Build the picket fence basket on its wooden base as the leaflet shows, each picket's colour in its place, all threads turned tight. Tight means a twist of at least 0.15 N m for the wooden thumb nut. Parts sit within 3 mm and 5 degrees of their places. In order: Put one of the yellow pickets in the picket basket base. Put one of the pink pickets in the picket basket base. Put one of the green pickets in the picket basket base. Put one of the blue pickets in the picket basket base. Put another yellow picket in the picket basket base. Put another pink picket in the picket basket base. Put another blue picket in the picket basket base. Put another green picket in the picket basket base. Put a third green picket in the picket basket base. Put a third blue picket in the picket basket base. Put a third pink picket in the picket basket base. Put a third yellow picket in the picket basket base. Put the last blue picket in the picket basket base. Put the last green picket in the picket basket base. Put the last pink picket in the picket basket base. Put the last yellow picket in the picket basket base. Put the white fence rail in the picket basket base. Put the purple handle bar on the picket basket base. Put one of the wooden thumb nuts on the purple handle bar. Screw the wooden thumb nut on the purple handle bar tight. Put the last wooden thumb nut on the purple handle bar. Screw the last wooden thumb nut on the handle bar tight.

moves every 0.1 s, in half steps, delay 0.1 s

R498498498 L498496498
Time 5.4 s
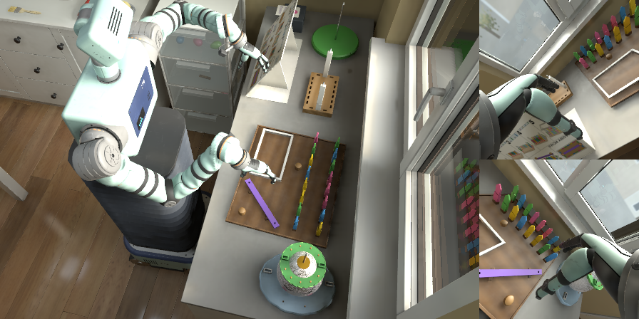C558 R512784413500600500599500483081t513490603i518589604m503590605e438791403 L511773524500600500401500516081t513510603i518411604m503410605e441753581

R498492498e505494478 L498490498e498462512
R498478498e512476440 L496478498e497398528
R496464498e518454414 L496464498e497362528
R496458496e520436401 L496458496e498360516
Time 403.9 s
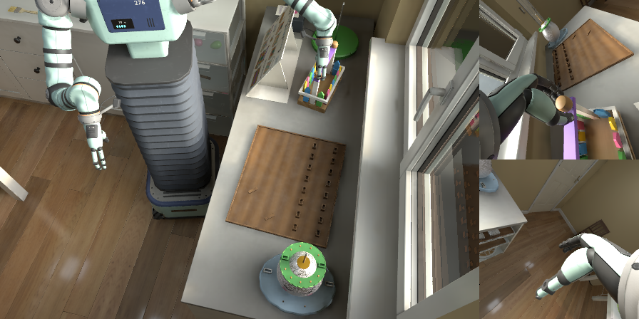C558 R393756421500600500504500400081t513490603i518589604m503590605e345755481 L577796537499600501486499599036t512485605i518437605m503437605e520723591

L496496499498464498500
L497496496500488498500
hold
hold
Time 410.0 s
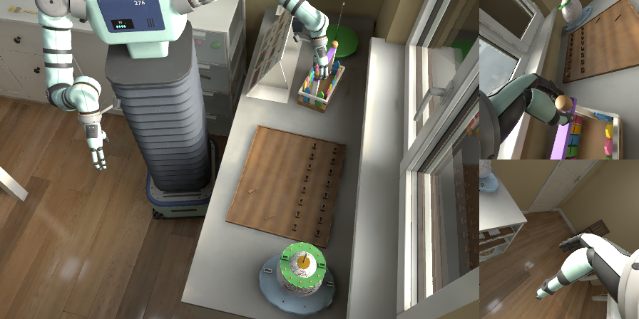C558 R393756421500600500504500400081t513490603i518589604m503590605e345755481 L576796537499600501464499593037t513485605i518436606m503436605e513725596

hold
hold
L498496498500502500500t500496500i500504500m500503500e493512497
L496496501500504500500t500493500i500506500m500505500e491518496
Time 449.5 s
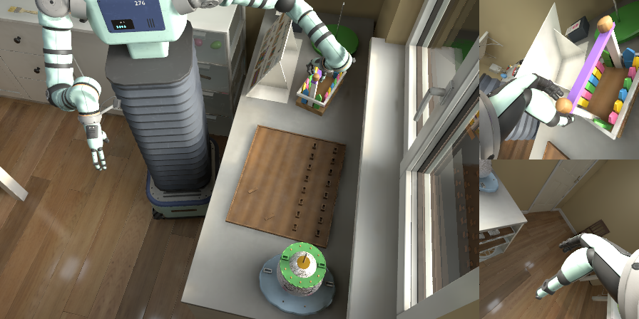C558 R394756420500600500504500400081t513490603i518589604m503590605e345755481 L575796533500600500556500417040t513487605i518435606m504435605e539725561

hold
hold
L500496502
hold
L498496502
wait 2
L498498498t500496500i500504500m500502500
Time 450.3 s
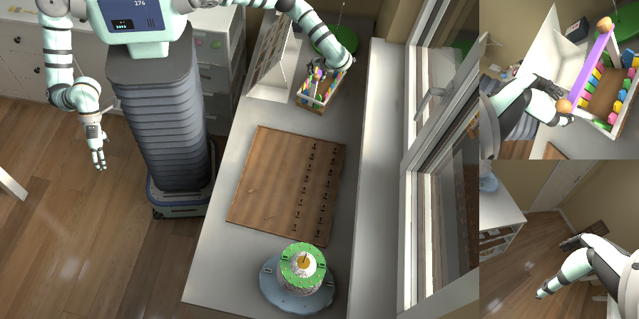C558 R394756420500600500504500400081t513490603i518589604m503590605e345755481 L575796534500600500556500417040t513487605i518435606m504435605e539725561

L497498496500502500500t500494500i500506500m500505500
Li500506500
L498496500500502500500t500495500i500506500m500505500
L498496500500502500500t500496500m500504500
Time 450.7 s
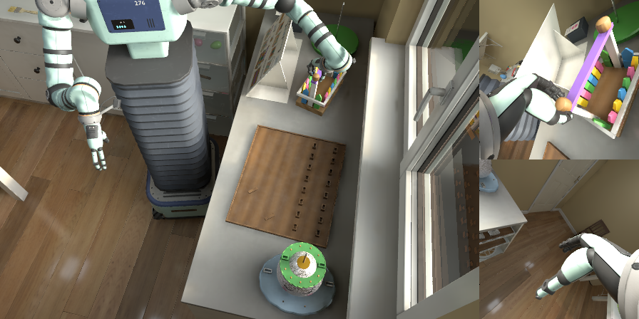C558 R394756420500600500504500400081t513490603i518589604m503590605e345755481 L575796533500600500556500417030t513482605i518440606m504439605e539726561

L498496500500502500500t500496500i500501499m500504500
L498496500500504500500t500496500m500499500
L498496500500508500500t500499500i500504499m499500500
L498496500500530500500t501489497i500511498m500504499
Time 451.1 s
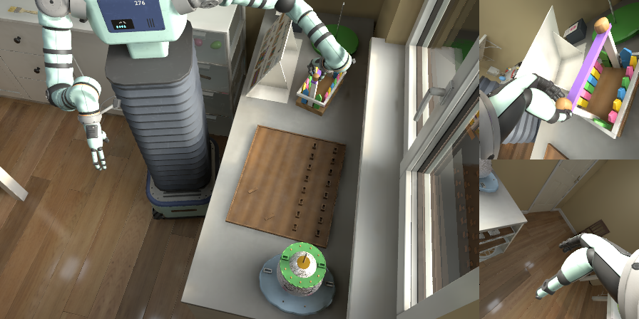C558 R394756420500600500504500400081t513490603i518589604m503590605e345755481 L575796533500600500554500416025t513479605i518441605m504441605e539726561

L498498500500556500500t502479493i499517496m500508498
L496498499500566498500t501480493e478526523
L496496499500562498500t500479492i499516494m500508497
L496496499500538500500t498477491i499517494m501509497
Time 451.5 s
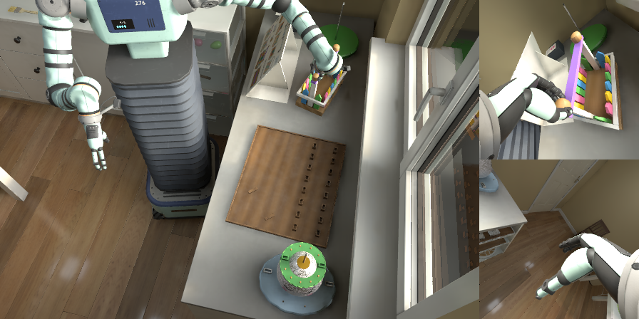C558 R394756420500600500504500400081t513490603i518589604m503590605e345755481 L575796533500600500515500401020t516476604i518445605m503442605e537728564

L496496501500514500500t498475489i499517493m501510496
L496496501t498479491i499511496m501511495
Lt500486494i500509497m500508498
Li500511496m500507498
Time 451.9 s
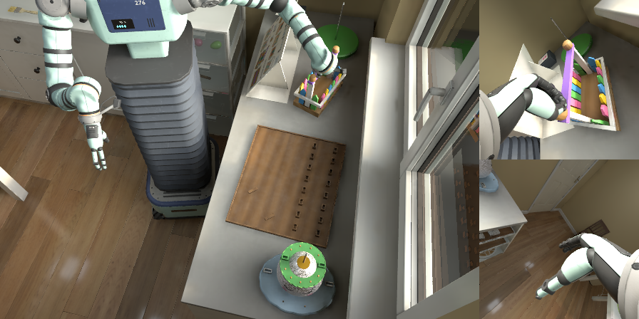C558 R394756420500600500504500400081t513490603i518589604m503590605e345755481 L575796533500600500503500400000t515462599i517455602m504447603e535730567

L496490499t501487494i500512495m500508498
L493482497t501486493i499513494m500509497
L495474497i500514494
L498470498t502486493m500508497
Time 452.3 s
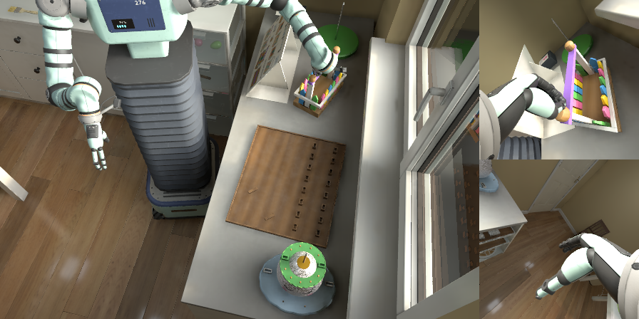C558 R394756421500600500504500400081t513490603i518589604m503590605e345755481 L575793533500600500503500400000t513460600i514454603m504450604e535729567

L496470499
L498474498t503485493i501516493m500503499
L498484500t500510505i502496502m500495504
Lt500506505i501501502m500499504
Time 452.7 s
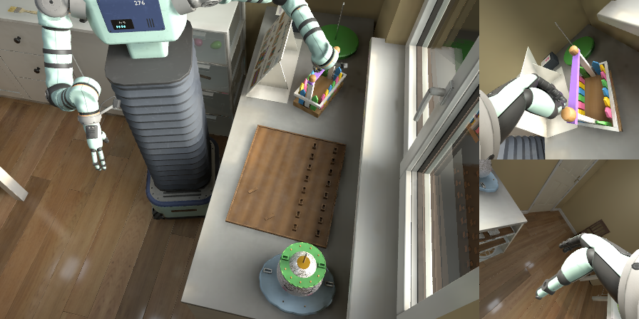C558 R393756420500600500504500400081t513490603i518589604m503590605e345755481 L575788533500600500503500400000t513459600i518454604m504455602e537723568

L498498502t499504504i500502501m500500503
Lt499498501i500505500m500504500
Lt500496499i500505499m500502499
Lt501488495i499510496m500505498
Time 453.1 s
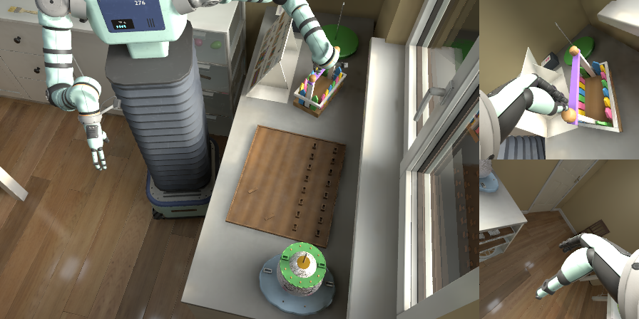C558 R394756420500600500504500400081t513490603i518589604m503590605e345755481 L575788533500600500504500400000t512465605i518455606m504455605e537723568

L491496498t501494497i499504498m500499499
L485496497t501509500i500490500m500491500
L483498497t501522501i501480500m500480501
L483498495t501523501i500483500m500484501
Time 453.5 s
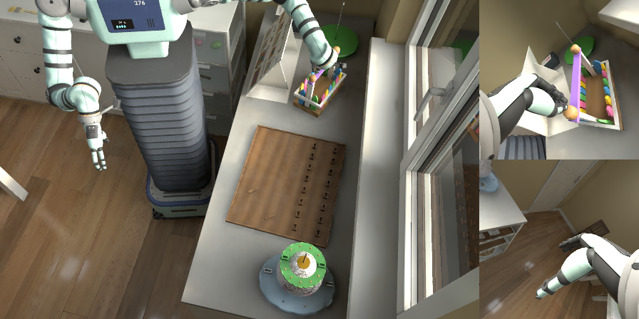C558 R394756420500600500504500400081t513490603i518589604m503590605e345755481 L573788532500600500504500400002t512466604i518453605m503451604e538722569

L487496496i500486500m500487500
Li499493500m500494500
hold
hold
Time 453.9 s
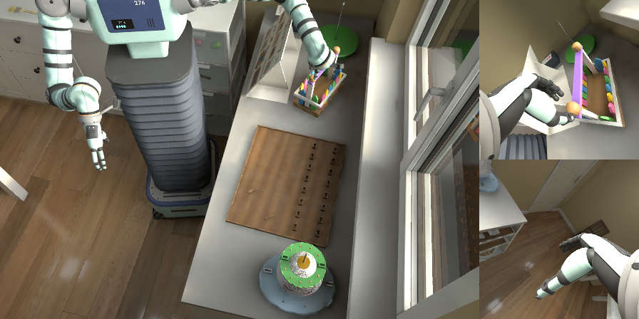C558 R394756420500600500504500400081t513490603i518589604m503590605e345755481 L571788532500600500504500400037t513486605i518436605m503436605e538722569

L498504500
L498510500
L498512502
L498514502
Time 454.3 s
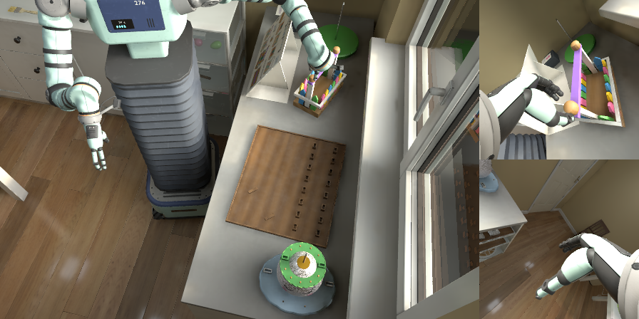C558 R394756420500600500504500400081t513490603i518589604m503590605e345755481 L571790532500600500504500400039t513487604i518435605m503435605e537723568

L498514500
L498514500
L496514501
L498512500
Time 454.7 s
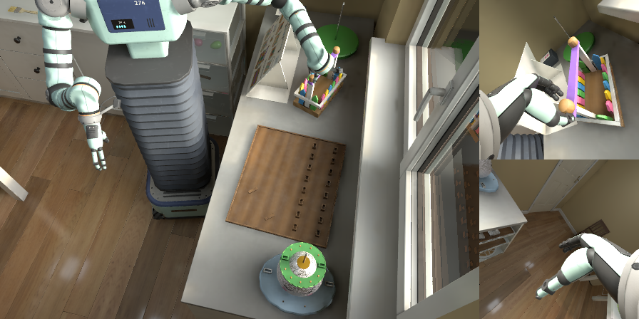C558 R394756420500600500504500400081t513490603i518589604m503590605e345755481 L571794532500600500504500400040t513487604i518435605m503435605e536726568

L498506500
hold
hold
hold
L498496500500496498500t500498500i500501500m500501500
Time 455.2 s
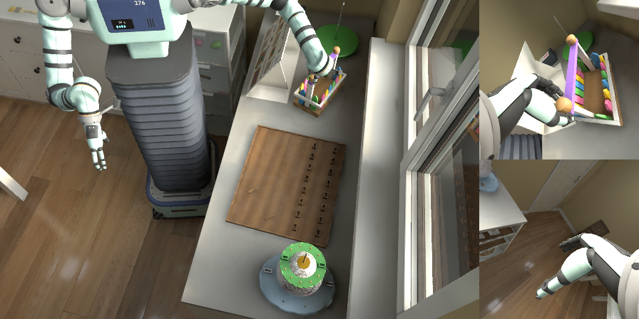C558 R394756420500600500504500400081t513490603i518589604m503590605e345755481 L571796532500600500504500400040t513487604i518435605m503435605e535728567

L498496500500488498500
L498496500500466500500
L498496500500446500500i500501500e516490476
L498496502500434500500
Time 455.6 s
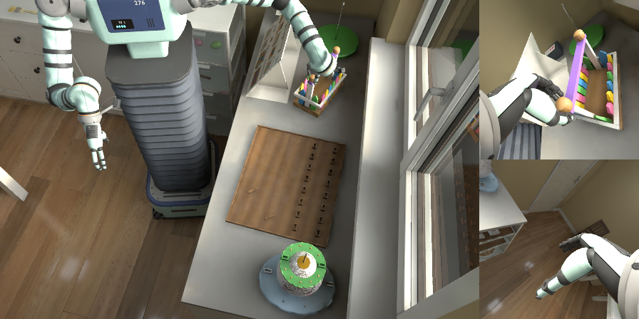C558 R393756420500600500504500400081t513490603i518589604m503590605e345755481 L571796532501600500522500403037t513485604i517436605m503436605e537727566

L498496502500426500500
L498496500500426500500
L498496502498428500500
L498496502498430500500
